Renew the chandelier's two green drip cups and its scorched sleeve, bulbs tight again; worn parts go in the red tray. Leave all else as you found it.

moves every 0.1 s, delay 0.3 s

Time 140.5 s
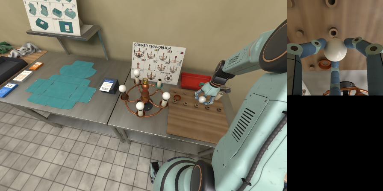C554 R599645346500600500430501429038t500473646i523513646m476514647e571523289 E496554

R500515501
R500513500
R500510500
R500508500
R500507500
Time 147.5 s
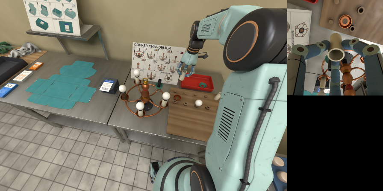C554 R570618376499600500455500411024t500481646i518511646m483510646e559526296 E496554

R524541499500506499500
R514536499
R506528499
R501515500501501500500
hold
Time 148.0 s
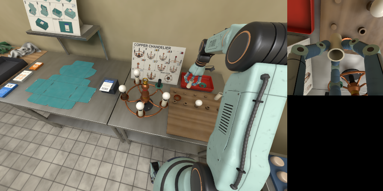C554 R585638376500600499445499417024t500481646i518511646m483510646e566534303 E496554

hold
hold
R500500500
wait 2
R499511502
R498522504
R499526504
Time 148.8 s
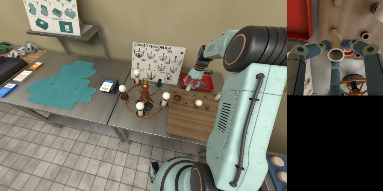C554 R585642376500600500444500417024t500481646i518511646m483510646e567535304 E496554

R500524502
R500519500
R499513500
R499510499
R500509500
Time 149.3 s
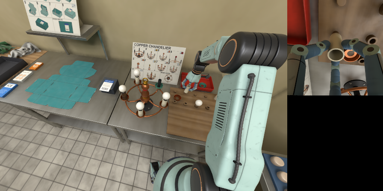C554 R585653377500600500444500417024t500481646i518511646m483510646e568541309 E496554

R501506500
hold
hold
hold
hold
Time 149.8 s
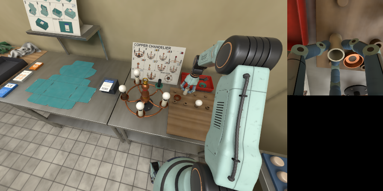C554 R585658377500600500444500417024t500481646i518511646m483510646e568543310 E496554

R500501500500499500500t500505498i493495497m506497498
Rt500499500i499500500m501500500
Rt500498500i502501500m498501500
R500498500t500496500i504502500m497502500
R500486500t500492500i506503500m494503500
R499472500i506503500m494503500
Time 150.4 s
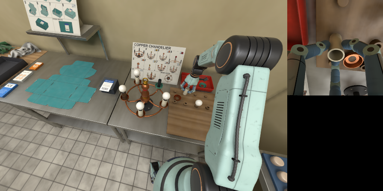C554 R585658377500600500445500417026t500480647i519512646m482511646e568543310 E496554

R494459500500498500500i502501500m497502500
R488453500500497500500t500494500i504502500m495503500
R477454501499495500500t500484500i513507501m486508501
R468457501499493500500
R461462501500492500500i510505500
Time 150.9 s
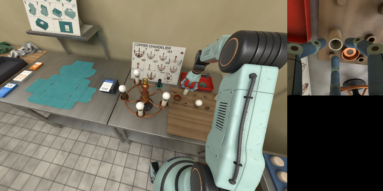C554 R582642377500600501447501415042t500471647i525515646m476515646e565535304 E496554

R457466500500491500500
R454472500499490500500
R452475501499490500500
R449480501500490501500
R448486501500489501500
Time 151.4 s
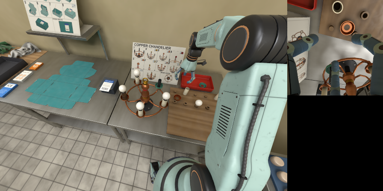C554 R561622377501600500461500408071t500456647i538522647m463522647e555527297 E496554

R448496500499489501500
R452509500500490500500
R467527501500493500500
R483541500500496501500
R494549500
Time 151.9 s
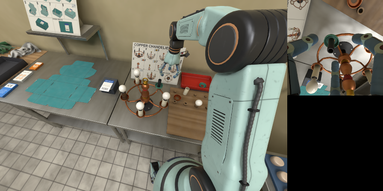C554 R533617377501600500479500402071t500456647i538522647m463522647e545527296 E496554

R499550500t500505500i496498500m505497500
R500541500
R500530499t500505500i496498500
R500515499t500505500i495498500m505497500
Rt500505500i495497500m505497500
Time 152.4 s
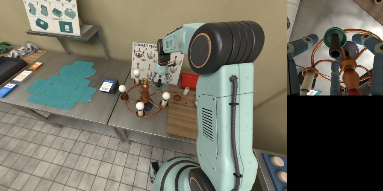C554 R529641377500600500483500401065t500460647i536520647m465520647e542534304 E496554

Rt500505500m505497500
Rt500506500i496497500m505497500
Rt500503499i496498499m504497498
Rt500507497i491495497m509494496
Rt500511496i486492495m514491494
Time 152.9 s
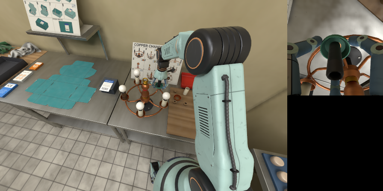C554 R529645377500600500483500401054t500465647i531518647m470517648e542536305 E496554

Rt500512496i486492495m515492495
Rt500511497
hold
R500498501
R500489501
R500479500
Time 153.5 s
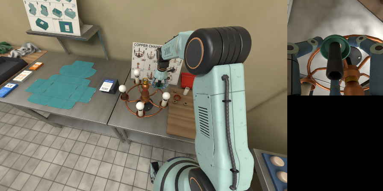C554 R529645377500600500483500401051t500466646i530517646m471517646e542536305 E496554

R500473499
R500472500
R500471501
R501471500
R503469501499504500500
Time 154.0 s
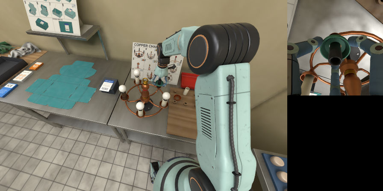C554 R529634378500600500483500401051t500466646i530517646m471517646e542532301 E496554

R508467503499510500500
R521468506500519500500
R535472510500527500500
R546480514500532500500
R550488516500533499500
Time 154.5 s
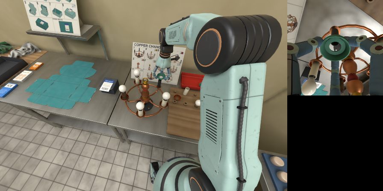C554 R531618378500600500473500404051t500466646i530517646m471517646e545527297 E496554

R551495516500533499500
R551500515500532499500
R551504515501532499500
R551507515501532499500
R550511515501531500500
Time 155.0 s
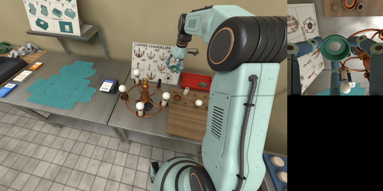C554 R557611386500600500423500436051t500466646i530517646m471517646e555531302 E496554

R550514515500531500500
R548518515500530499500
R547522514501530499500
R543526513501529499500
R542531512501529500500
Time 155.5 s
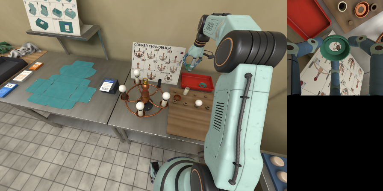C554 R587617395500600500400500495051t500466646i530517646m471517646e568543311 E496554

R536536511501527500500
R532542509501527500500
R523545507501525499500
R516547505501523499500
R508540503501516500500
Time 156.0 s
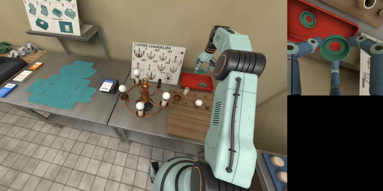C554 R606632401500600501409500542051t500466646i530517646m471517646e579562319 E496554

R503530501500510500500
R501516500
hold
hold
hold
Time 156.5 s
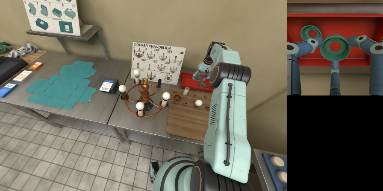C554 R612653402500600500427500569051t500466646i530517646m471517646e583574322 E496554

hold
R498509501
R497518502
R497524502i487491495m514493495
R498524502
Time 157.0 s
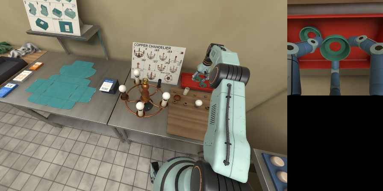C554 R612656403500600501427500568051t500466646i530517646m471517646e583574322 E496554

R499522501
R499519500
R500515500
R500510500
R500504500
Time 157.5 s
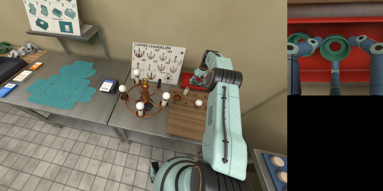C554 R611667403500600501427500568051t500466646i530517646m472517646e583581324 E496554

R500502500
hold
hold
hold
Rt500506498i493496498m507497498
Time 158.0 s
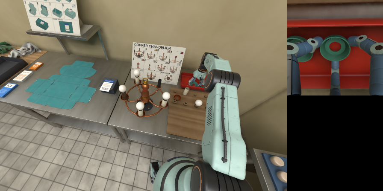C554 R611669403500600501427500568051t500466646i530517646m472517646e583583324 E496554

Rt500499500i499500500m501500500
Rt500498500i502501500m498501500
R500499500t500496500i503502500m496502500
R500487500t500496500i504502500m496502500
R500472500
R498458498500502500500t500498500i501501500m497502500
R494453494499505500500t500496500i503502500m495503500
R484455486499507500500
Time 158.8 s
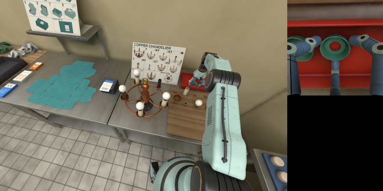C554 R611663403500600501427500568061t500461646i534519646m468519646e582579323 E496554

R473462477500509500500t500497500
R465471470500509500500
R461479466499508501500
R458488465499507501500
R457495464499507500500
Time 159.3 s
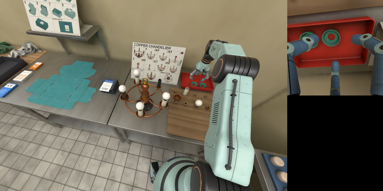C554 R601642394501600501437499578069t500457646i537521646m463522646e575552315 E496554

R458503464499507500500i501501501
R459509465499507501500
R462519467499506501500
R467528471499506500500
R478531482499506500500
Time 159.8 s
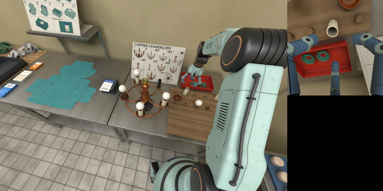C554 R578641375501600501448499585070t500457646i538522647m463522646e563533302 E496554

R489527491499506501500
R497516497
R500506499500501500500
R500500500
hold
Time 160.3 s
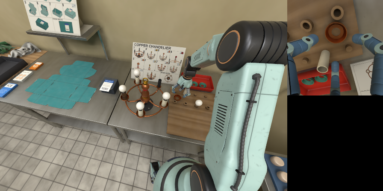C554 R568654366500600500457500590070t500457646i538522647m463522646e559533303 E496554

hold
hold
R499508499
R497516497
R497520497
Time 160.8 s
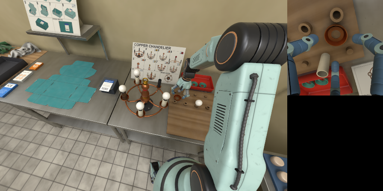C554 R568654366500600500457500590070t500457646i538522647m463522646e559533303 E496554

R498520498t500504501i495497500m504497501
R499519499
R500515500t500505500m504497500
R500509500t500506500i495497500m505497500
Rt500506500i495497500m505497500
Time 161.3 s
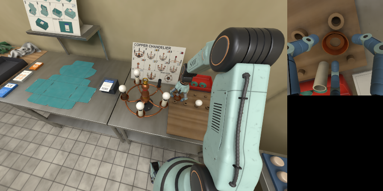C554 R567664365500600500457500590064t500460647i535520647m465520647e559537307 E496554

Rt500505500i495497500m505498500
Ri495497500m505497500
Rt500504499i496497499m505497499
Rt500508498i490494497m510494497
Rt500512496i485492494m515492494
Rt500512496m515491494
